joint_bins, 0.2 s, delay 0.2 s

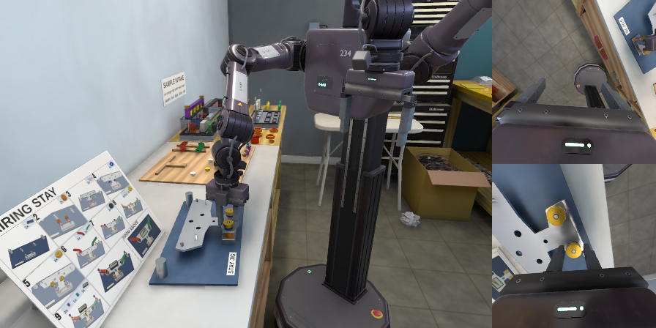R joints 92 -3 -127 55 -59 21 -54, 574 -22 936, 0 0 -100, -45 89 0, 37. L joints -25 138 34 105 -77 40 134, 460 305 1248, 0 0 -100, 0 -100 0, 110. Torso joints 850. Base. Camera 1055 595 1441, -61 -69 -39, -74 67 -2

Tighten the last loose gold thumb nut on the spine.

128 128 129 127 127 129 42 85 128 128 128 128 128 128 128 255 128 128 128 128
